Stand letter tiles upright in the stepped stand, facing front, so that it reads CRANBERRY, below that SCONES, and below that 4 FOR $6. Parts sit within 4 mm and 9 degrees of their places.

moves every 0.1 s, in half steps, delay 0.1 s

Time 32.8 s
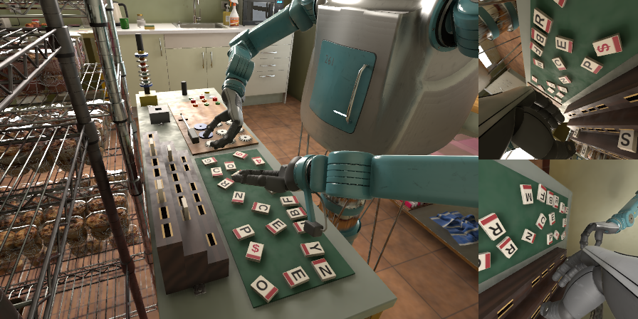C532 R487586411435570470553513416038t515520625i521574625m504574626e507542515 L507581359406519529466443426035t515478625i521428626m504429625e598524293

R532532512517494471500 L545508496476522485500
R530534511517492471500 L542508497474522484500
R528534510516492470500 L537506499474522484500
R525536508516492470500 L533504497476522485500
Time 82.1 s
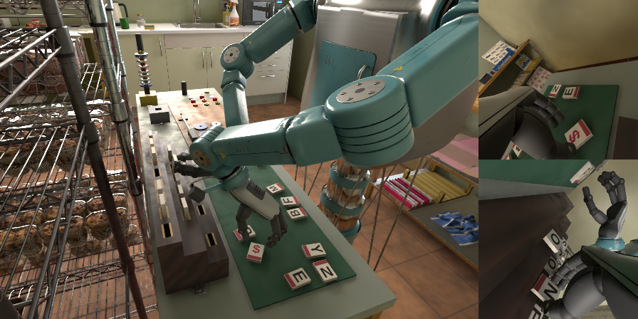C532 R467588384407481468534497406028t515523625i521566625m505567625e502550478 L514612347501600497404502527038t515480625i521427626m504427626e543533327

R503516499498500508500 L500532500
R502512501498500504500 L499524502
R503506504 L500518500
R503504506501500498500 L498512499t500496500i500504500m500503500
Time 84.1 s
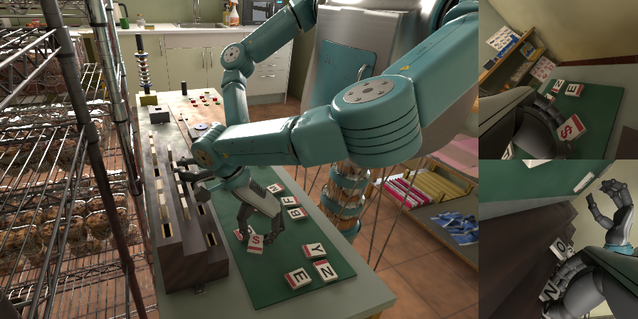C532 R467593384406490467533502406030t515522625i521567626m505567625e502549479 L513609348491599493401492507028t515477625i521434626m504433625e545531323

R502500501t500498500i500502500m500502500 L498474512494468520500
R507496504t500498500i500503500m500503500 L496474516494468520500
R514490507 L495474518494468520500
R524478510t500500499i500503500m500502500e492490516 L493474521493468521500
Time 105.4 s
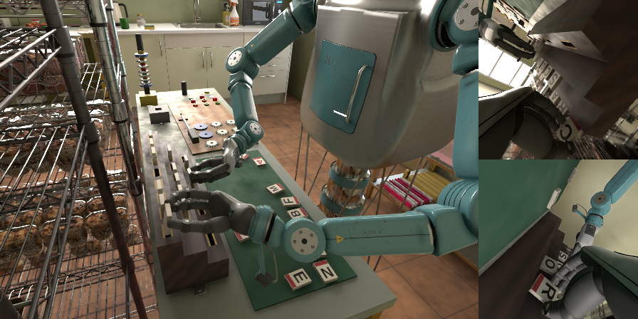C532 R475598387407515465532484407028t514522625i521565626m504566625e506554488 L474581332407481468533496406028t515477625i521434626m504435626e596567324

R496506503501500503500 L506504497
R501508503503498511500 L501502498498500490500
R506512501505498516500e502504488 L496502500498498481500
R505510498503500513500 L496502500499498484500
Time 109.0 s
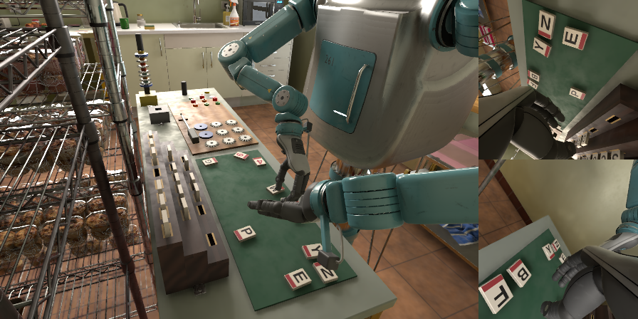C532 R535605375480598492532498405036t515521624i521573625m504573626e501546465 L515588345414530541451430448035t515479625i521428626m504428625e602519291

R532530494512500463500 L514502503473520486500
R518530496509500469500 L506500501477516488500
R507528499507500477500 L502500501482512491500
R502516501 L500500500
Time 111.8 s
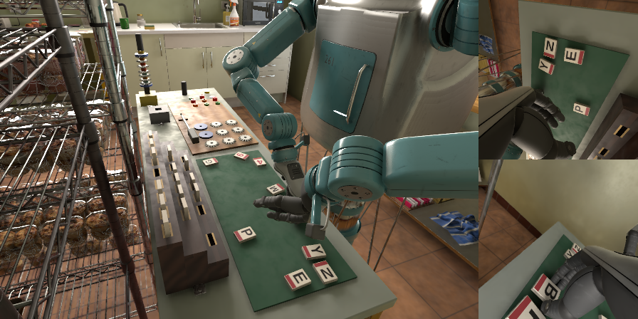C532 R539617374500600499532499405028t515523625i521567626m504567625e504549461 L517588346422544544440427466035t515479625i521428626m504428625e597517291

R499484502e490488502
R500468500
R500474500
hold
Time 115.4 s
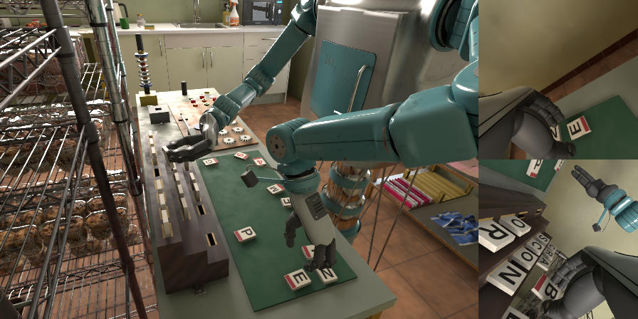C532 R463576376411504455545496411028t515523625i521567626m504567625e524569486 L534606331495599511445488583038t515479625i522427626m504426625e563518302

R480508490504520531500 L508522493483522494500
R483510489507518530500 L507524495483522494500
R488510492505514525500 L504522500488518494500
R491508495503510520500 L502516501491512495500
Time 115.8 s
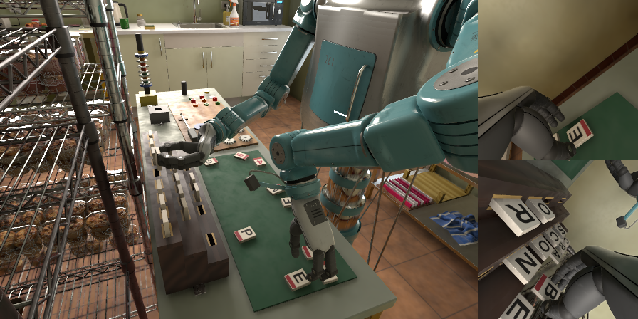C532 R459578375407487465534507406028t515523625i521567626m504567625e535575475 L535610330500600500457500590038t515479625i522427626m504426625e558521306

R496504498502506510500 L500508500494506499500
hold
L500502500500500500500
R498500499500500500500
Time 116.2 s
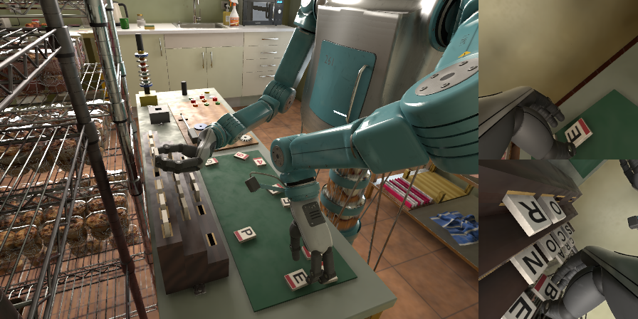C532 R459578375407485467532509406028t515523625i521567626m504567625e537576472 L535611330500600499459502591038t515479625i522427626m504426625e557522307

L500500500
hold
R500500500499500502500 L500502500
R502508501499500506500 L498514499
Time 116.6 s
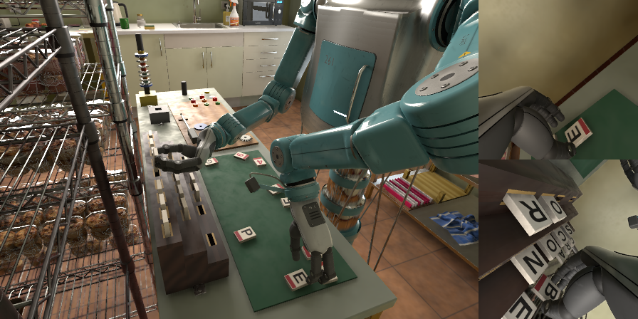C532 R459578375407484467532509406028t515523625i521567626m504567625e537576472 L535611330500600499459501591038t515479625i522427626m504426625e557522307

R501518503497502510500 L499528497
R502516501 L499530497
R503512499 L500524500
R505508498 L500518500
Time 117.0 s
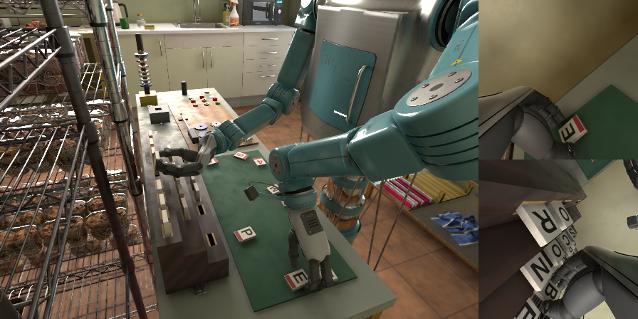C532 R459581375408479468531509405028t515523625i521567626m504567625e540576470 L535617329500600499459501591038t515479625i522427626m504426625e556525309

R506504497 L500512500t500496500i500504500m500503500
R501502498500498491500 Lt500494500i500507500m500505500
R496504500500498482500
R494504499499498484500 L501504498t500494500i500507500m500505500
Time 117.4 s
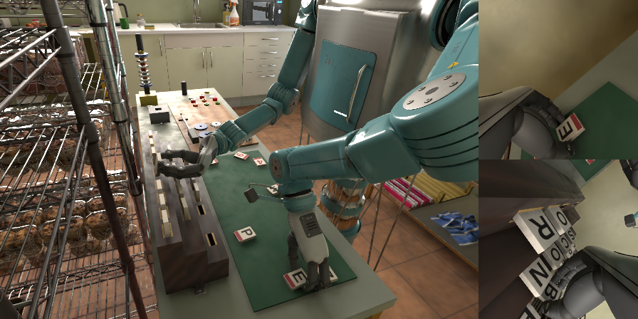C532 R460582375407485467532507406028t515523625i521567626m504567625e539576471 L535618330500600499459501591031t514477625i522432626m504430625e556526309

L502500496t501498499i500502499m500505500
R500500500 L504484497m500505500e496486498
L501468498t501494499i499504499m501500500
L500474500t500491499i499506500
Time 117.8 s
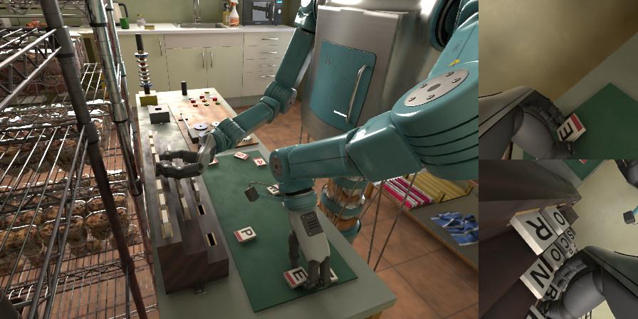C532 R459582375406488467533506406028t515523625i521566626m504567625e538576471 L535614329500600499459501591029t515477625i521433625m504433626e556523308

L500490500m500499499
Lt500493499i500506499m500501499
Rt501506499 Lm500502499
hold
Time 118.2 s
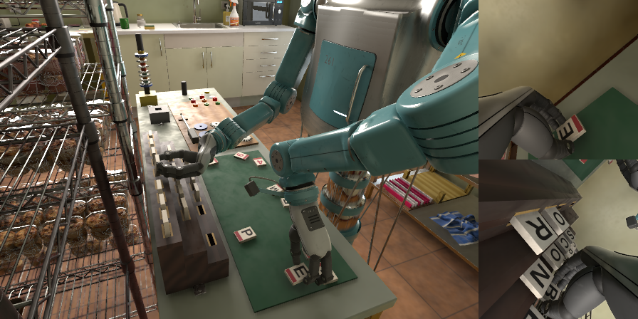C532 R459582375406488467533506406028t515523625i521566626m504567625e538576471 L535613329500600499459501591028t514476625i521434626m504432625e556522308

R498500499500500496500 L500494500507496504500
R496502500499500493500t501504499i500498500m500499500 L501486503513490509500
R496502500501500494500t500501500i500499500 L499480506519484515500
R498504499t500499500i500501500m500501500 L497478514524482519500
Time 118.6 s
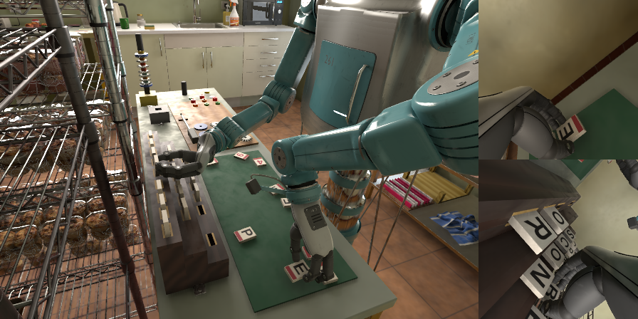C532 R459583375406491467533505406029t515523625i521567626m504567626e537575472 L535610331494600507453491588028t514476625i521434626m504432625e561520304

Rt500498500m500501500 L493478521528482519500
R503502499t500498500i500502500m500502500 L492482529528482519500
R508496502t500498500i500503500m500503500 L488484537528482519500
R516490504t500498500i500504500m500504500 L487488543531482518500
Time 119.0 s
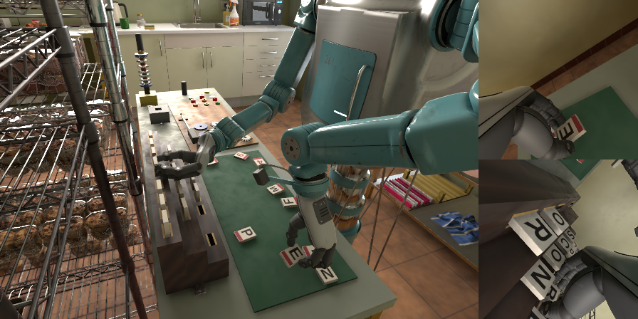C532 R459583375406492467533505406033t515521625i521569626m504569626e537576472 L532606337478594525445467577028t514476625i521434626m504432625e569518299

R526480507t500500499 L483490550531482518500
R533470510501498498500i500502500 L481490555529484517500
R528474515507492495500t501500500i500502500m500502500 L479492559530484516500
R521482520514484491500 L477494562532484517500e504508500
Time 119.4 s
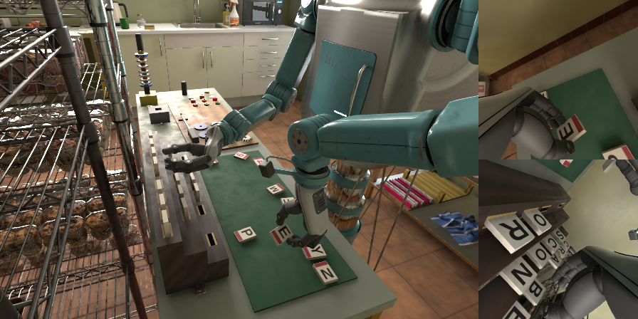C532 R465578377407494464535506407036t515521624i521572626m504572626e537576479 L527604349462583541442444559028t514476625i521434626m504432625e573520297

R521488529518480491500 L473496565532484517500
R526492541521478490500 L471496569533484515500
R532496552522476489500 L470498570533484515500
R534498560523476487500 L469498569533486515500
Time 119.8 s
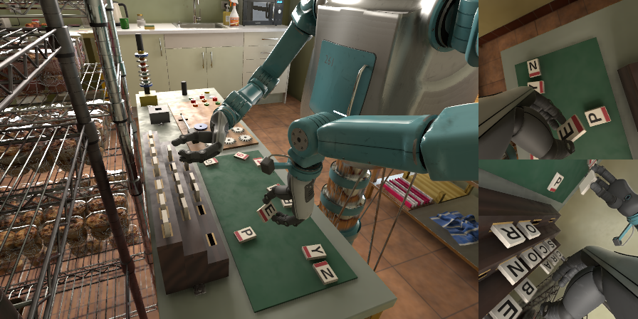C532 R472577386415509449552517416038t516520625i521573626m504573626e521565497 L520602366446564555444424534028t514476625i521434626m504432625e572524299

R535500568524478488500 L465498568534486513500
R538502571523478490500 L464498565535484511500
R539504572523476490500 L465496563535484511500e490528515
R539506572525478490500 L464496560535484511500
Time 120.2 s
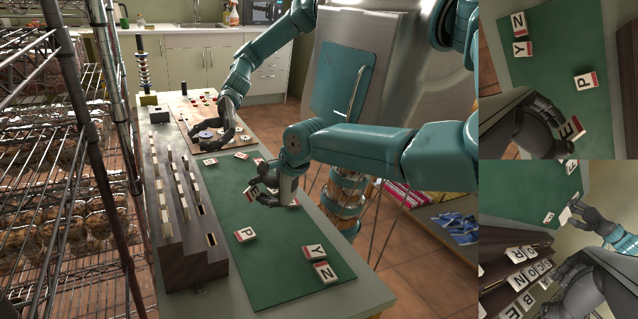C532 R481578401425526439566526430038t516520625i521573626m504573626e510547514 L512601381435544562449414507028t514476625i521434626m504432625e570530302

R539508572525478490500 L462496557533486510500
R541508568525478490500e480406544 L462494552534484508500
R538510562523480490500e485414533 L459492549534484508500
R538512558522482491500e485420519 L460492542534484508500
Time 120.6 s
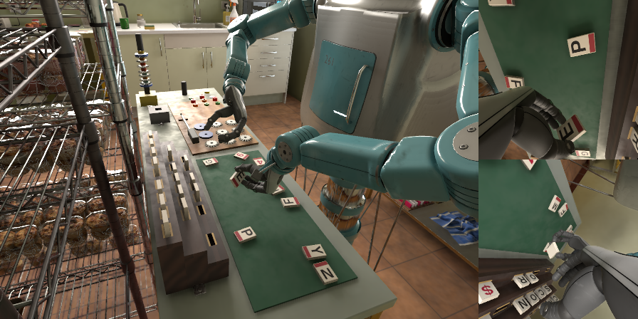C532 R491581415437542435578532446038t516520625i521573626m504573626e506527524 L503599392425524562455413479028t514476625i521434626m504432625e569537306

R536514552524482492500e484426510 L458492537535484507500
R537516546525482490500e486436502 L458490533536484505500
R537518542526480489500e486448493 L459488526534482504500
R537520537528480490500e485458490 L459488522534482504500
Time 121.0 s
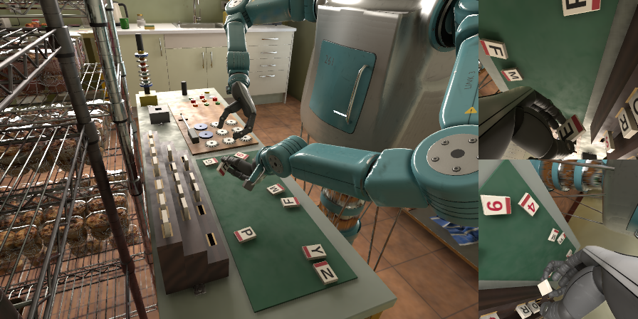C532 R498584424447556436585535461038t516520625i521573626m504573626e503514526 L495596398418508557461419455028t514476625i521434626m504432625e567543311

R537524533527482491500 L461488518534482504500
R535524527527482491500 L460486513534482504500
R534524522528482490500e487504482 L461486509532480503500e466492518
R532524517528482490500 L460486504532480503500e478502520
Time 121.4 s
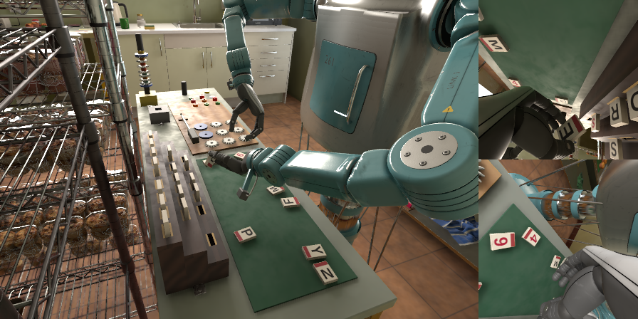C532 R506590431460571443591535480038t516520625i521573626m504573626e501511523 L486592401411492545471432432028t514476625i521434626m504432625e561543315

R531526514528484490500 L462488503533480501500e487514520
R528526510528484490500 L463486501534480500500
R526526507529484488500 L465488498532478499500
R523526503528484490500 L466488496531478500500
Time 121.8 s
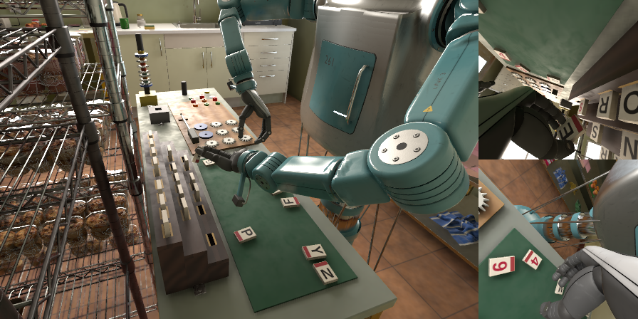C532 R514597434474586456596529500038t516520625i521573626m504573626e495512514 L476589400405482525485454412028t514476625i521434626m504432625e559546319

R522526500528486490500 L468488497531478500500
R520528501529486488500 L469490495530478499500
R518526500529484488500 L471492496530476499500
R517526498528484490500 L473494495530476498500
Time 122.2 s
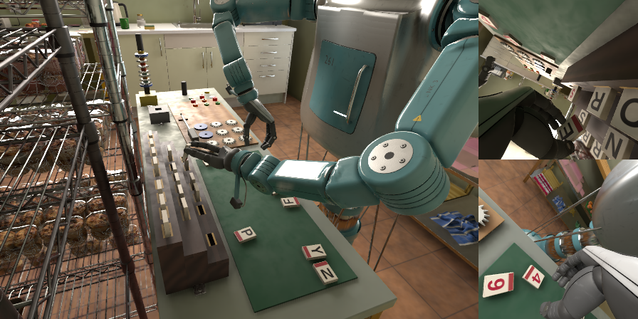C532 R518603435486595473597519516038t516520625i521573626m504573626e490514500 L470587398402479504501475403028t514476625i521434626m504432625e560553325

R513526496528486490500 L475496496530476498500
R509526496529486488500 L475498496530474499500
R506524497529486488500 L477502497530474499500t502494499
R506522497526486489500 L480504499528474499500
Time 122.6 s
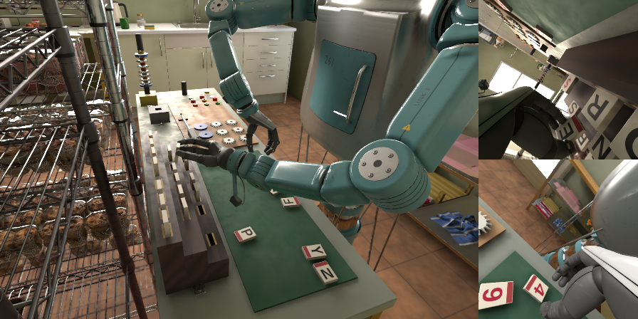C532 R521608434496600493596506529038t516520625i521573626m504573626e488519486 L465587396403482482519497402028t515476625i521434626m504432625e561559333

R504518497522488491500 L485504499523478499500
R501514498517492493500 L491504500516484499500
R499508497509496496500 L496502500507490499500
hold
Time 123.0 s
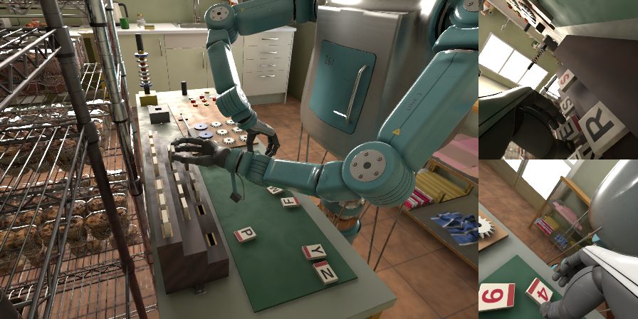C532 R521611434501600503594498534038t516520625i521573626m504573626e489523477 L463587396406485470529506404028t515476625i521434626m504432625e561563340

L500500500500500500500
hold
hold
R502514501e502504492 L500508500497500505500
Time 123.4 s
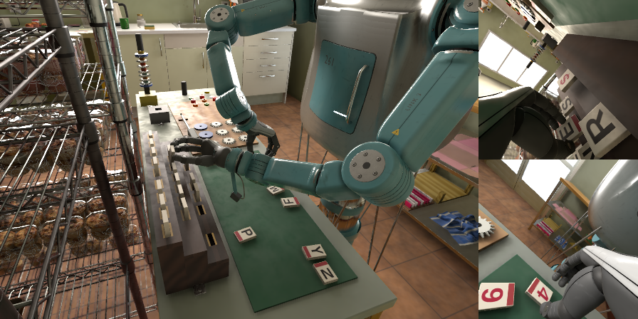C532 R521611434501600503594498534038t516520625i521573626m504573626e489523477 L463588396406485470529507405028t515476625i521434626m504432625e561563340

R504528500 L501516503497500510500
R503532499 L501516503
R502526501 L502512501
R500518500 L505508498
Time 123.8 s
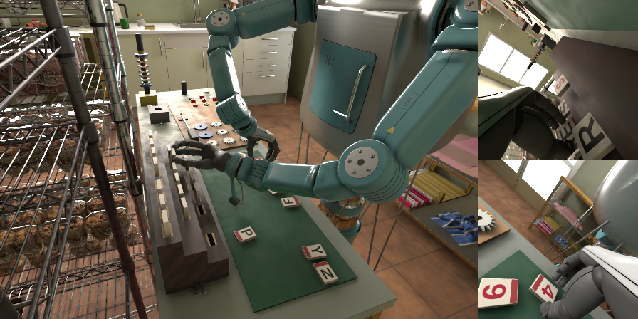C532 R522617434501600503594498534038t516520625i521573626m504573626e490526475 L463590396406480471529507404028t515476625i521434626m504432625e560564343

R500512500t500504500i500496500m500496500 L508504497499500497500
R500506500t499506500i500493500m500494500 L501504498498498490500
Rt499505500m500494500 L494504499500498482500t500493499
R501504503t499505500i500493500m500494500 L493502501500500487500
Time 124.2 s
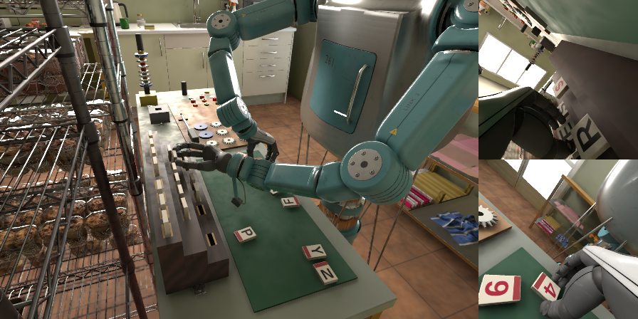C532 R522617434500600503594499534030t516523625i521568626m504568626e490526475 L463592396406487470530504405028t515476625i521434626m504432625e562564341

R502500501t499501500i500498500m500494500
R502484501t500502499i500497499m500499499
R500468500t500506499i500496499m500499499
R500474500
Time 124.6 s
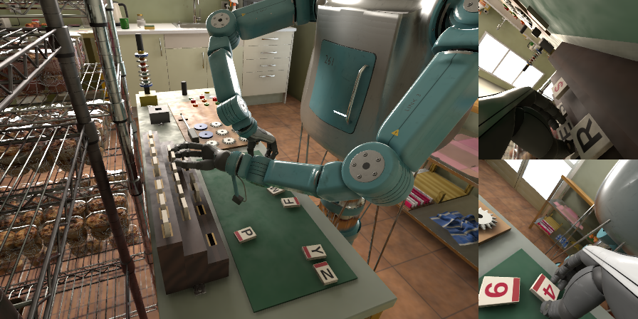C532 R522614434501600503594498534029t515522625i521566626m504566625e490525476 L463592396405489470530504405028t515476625i521434626m504432625e562564341

R500490500t500507499
hold
hold
R500494500498506504500 L498500499498500495500
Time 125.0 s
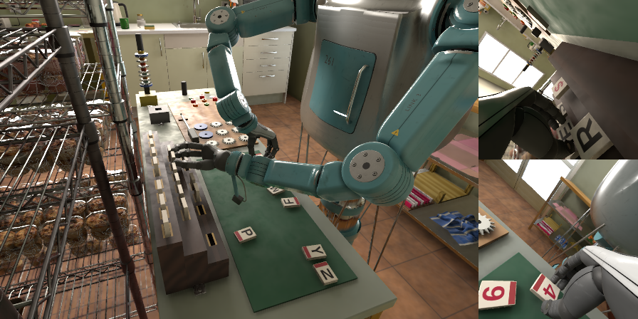C532 R522613434501600503594498534028t515523625i521566626m504567626e489524476 L463592396405489470530503405028t514476625i521434626m504432625e562564341

R500486500495514509500e494478517 L496502500498500490500t500495499i500504499m500501500
R500480500492518512500e493470526 L497504501t500498500i500501500m500501500
R500478500490522515500 L499504502502500496500t500501500i500499500m500499500
R500480500490524515500 Lt500501500i500499500m500499500
